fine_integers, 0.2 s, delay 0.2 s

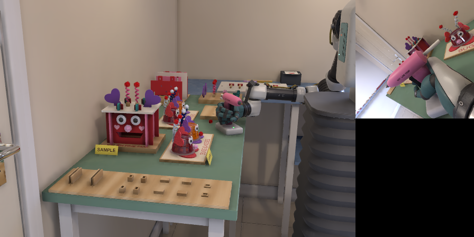R 411 -157 80, -8 100 -5, 99 8 11, 0, tips -2 25 118, 19 32 101, 5 35 103, -8 26 75, -18 29 79. Base. Camera 333 1191 434, 18 -95 -27, -98 -19 0
41092,-15729,8044,-11275,-13606,-12053,0,-200,2528,11791,1901,3218,10055,536,3536,10266,-833,2578,7476,-1840,2942,7912,0,0,0

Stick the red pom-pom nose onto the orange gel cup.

41066,-15724,7942,-11283,-13610,-12058,1948,100,1000,12190,2098,5357,11576,436,5474,11383,-1036,3814,9212,-2483,4431,9598,-2,27,1
